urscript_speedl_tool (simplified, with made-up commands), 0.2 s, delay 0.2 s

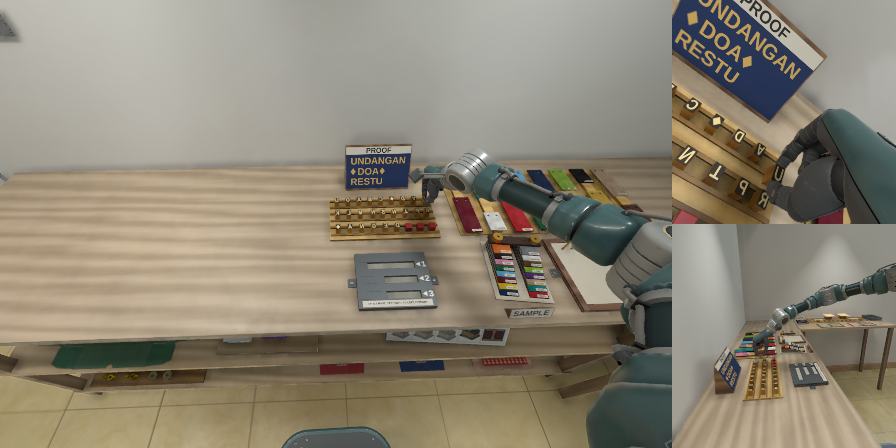R 251 583 559, 0 100 3, -5 -3 100, 5, tips 15 33 124, 16 61 125, 6 44 69, -10 40 61, -21 40 55. Base. Camera 651, 0 78 62, 100 0 0

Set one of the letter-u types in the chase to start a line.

speedl(in_tool([0.078, -0.205, -0.015, -0.18, 0.00, 0.01]), a=5)
rq_move(255)
set_thumb([0.000, 0.000, 0.000])
set_index([0.000, 0.000, 0.000])
set_middle([0.000, 0.000, -0.008])
set_ring([0.000, 0.003, -0.005])
set_little([0.001, 0.001, -0.005])
set_base([0.000, 0.000, 0.00])
